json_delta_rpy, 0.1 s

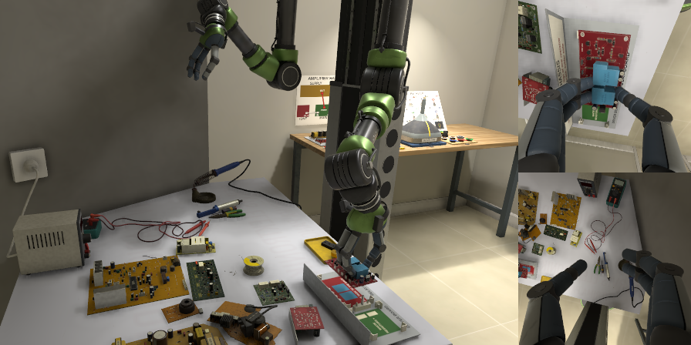R 437 -180 445, 42 4 -90, 1 -100 -3, 50, tips 0 -34 145, 12 33 146, -12 33 146. L 379 417 77, 8 -2 -100, -97 24 -8, 26, tips 0 21 144, 12 -22 146, -12 -23 146. Base. Camera 1020 894 543, -57 -76 -31, -80 60 2

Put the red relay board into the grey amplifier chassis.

{"left": {"position": {"x": 3.5, "y": 0.0, "z": -4.0}, "grip": 0.09}}
